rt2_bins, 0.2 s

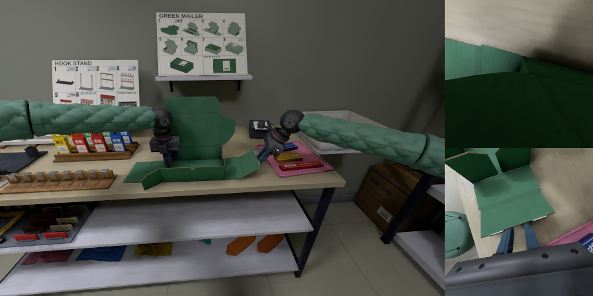R 780 -216 43, 15 47 -87, 98 -15 9, 22. L 822 171 18, 2 0 -100, 1 -100 0, 2. Base. Head -5 29. Camera 149 -10 459, 87 -7 -48, -8 -100 0

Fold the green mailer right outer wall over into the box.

0 129 143 148 143 154 122 112 128 128 128 128 128 128 254 128 128 128 128 128
